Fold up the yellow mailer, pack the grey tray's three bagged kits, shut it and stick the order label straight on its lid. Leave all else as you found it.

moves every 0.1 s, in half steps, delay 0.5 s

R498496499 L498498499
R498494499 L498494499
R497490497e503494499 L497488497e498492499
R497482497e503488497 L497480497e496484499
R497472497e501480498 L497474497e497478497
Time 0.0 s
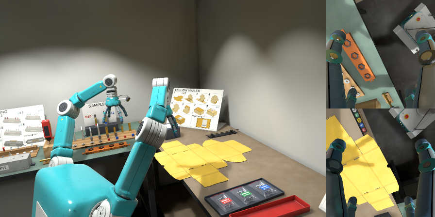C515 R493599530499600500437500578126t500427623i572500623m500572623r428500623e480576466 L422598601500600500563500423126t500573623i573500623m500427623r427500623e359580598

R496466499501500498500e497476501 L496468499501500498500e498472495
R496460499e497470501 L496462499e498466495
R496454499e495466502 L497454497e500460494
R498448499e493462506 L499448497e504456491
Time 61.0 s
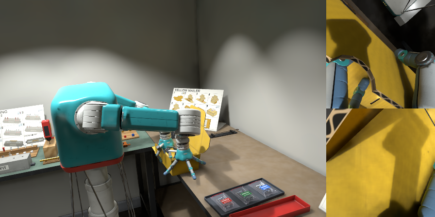C515 R513654531503600499595498531126t500396600i605500599m500604600r397500602e514570468 L492653568502600500405502469060t500537623i533500623m500463623r463500623e456597631

Rt500520517i480500517m500480517r519500516 Li499500500
Rt500527519i473500519m500475518r527500519 Li500500501
R504536489t500523514i474500517m500479513r523500515
Rm500488506 Li501500501
Ri478500513m500495500 Li502500501
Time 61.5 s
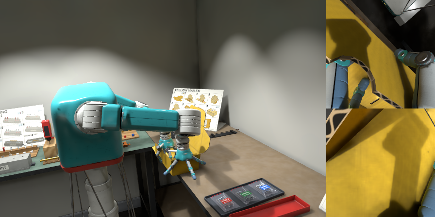C515 R513654531503600499595498531126t500397601i603500601m500603602r397500602e514570468 L492653568502600501405502469060t500537623i533500623m500463623r463500623e456597631

Ri475500514r503500501
Ri471500515m500501496 Li503500501
Ri468500515m500503496 Li504500501
Ri465500516m500503497 L506500502500500500500i505500501
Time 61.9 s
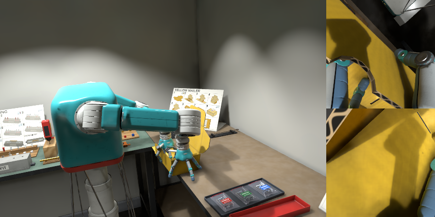C515 R513654532503600500595498531126t500425622i591500612m500574624r423500621e514570467 L492653568502600501405502469060t500537623i533500623m500463623r463500623e456597631

Ri462500516m500503499 Lt500494499
Ri459500515m500503499 L506502500
Ri456500515m500504500 Li501500500r499500499
Ri454500515
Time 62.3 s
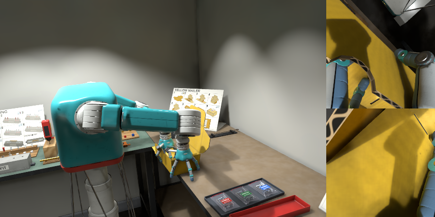C515 R513654532502600501595498531126t500428623i589500614m500570623r427500623e514570467 L492653568502600501405502469060t500537623i533500623m500463623r463500623e456597631

Ri452500514 L504500500
Ri450500513
Rt500499500i450500513m500500501 Lt500496499i499500500
Ri450500512m500499501
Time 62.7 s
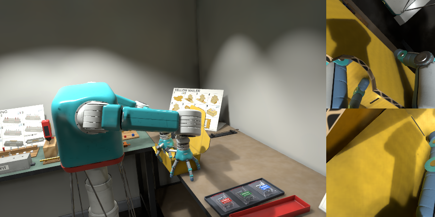C515 R513654532502600502595498530126t500428623i585500616m500572622r427500623e514570466 L492653568502600501405502469060t500536623i537500623m500463623r464500624e456597631

R507534481 Lt500503500i506500500m500494500r494500500
R512532481481498499500i450500512m500498502 Lt500509500i510500500m500490500r490500500
R516530481479496498500t500500499m500497501 L504496501t500511500
R512530481t500501499m500496502 L497486501499498504500t500510500
L493468501t500507500
Ri451500511m500496502 L494440500
Rt500499500 L496416500
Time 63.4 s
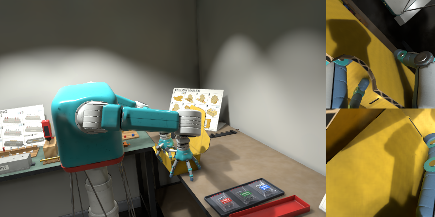C515 R513654532502600502595498530126t500427623i582500618m500575622r427500623e514570466 L492653568502600501405502469063t500537623i539500623m500461623r461500623e456597631

L497402501499500502500t500498500
Ri451500511m500495502 L496412516t500497500e518436525
L491442548e496438552
L483472579
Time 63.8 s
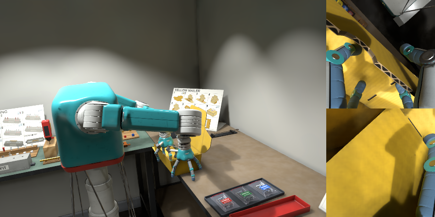C515 R515654532502600501595498532126t500428623i582500618m500575622r427500623e514570467 L491648569501600500405501468082t500549623i546500623m500454623r454500623e456595633

Rm500495502 L478490597
L478496603
L480498604
L482502603
